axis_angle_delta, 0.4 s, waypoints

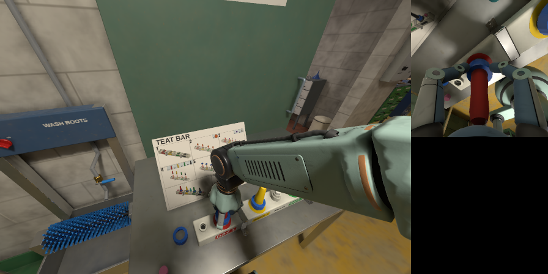R 272 38 96, 0 0 -100, -93 -37 0, 44, tips 0 -29 146, 25 15 146, -27 15 145. Base. Camera 71 179 574, 77 -29 -56, -36 -93 0

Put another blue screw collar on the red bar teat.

position: 0.0 0.1 -0.2; rotation: -0.03 0.02 1.00 13.5; gripper: 5.3; thumb: 0.0 -0.4 0.0; index: 0.3 0.2 0.0; middle: -0.4 0.2 0.0
base: 0.1 0.0 0.0
